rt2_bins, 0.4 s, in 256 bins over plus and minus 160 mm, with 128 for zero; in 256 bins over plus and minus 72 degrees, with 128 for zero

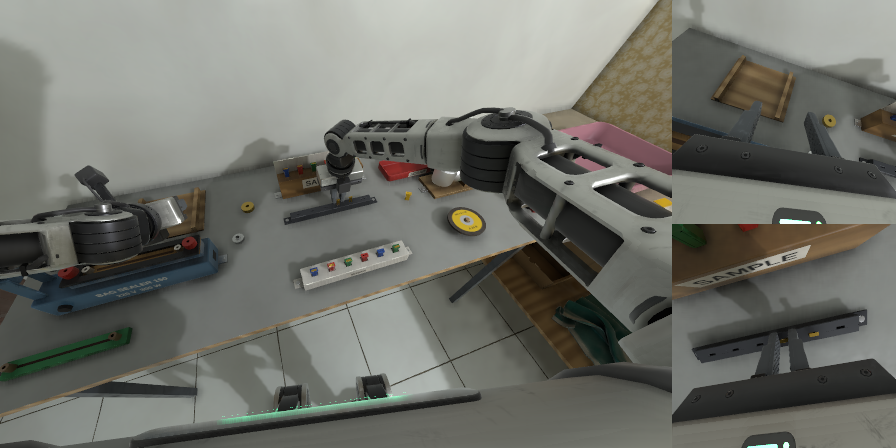R 579 -61 44, 14 2 -99, 20 -98 0, 13. L 474 329 154, 77 27 -57, 33 -94 0, 60. Base. Head -6 52. Camera 115 -8 516, 61 -6 -79, -10 -99 0

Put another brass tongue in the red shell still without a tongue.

0 129 128 132 128 128 128 255 128 128 128 128 128 128 115 128 128 128 128 128
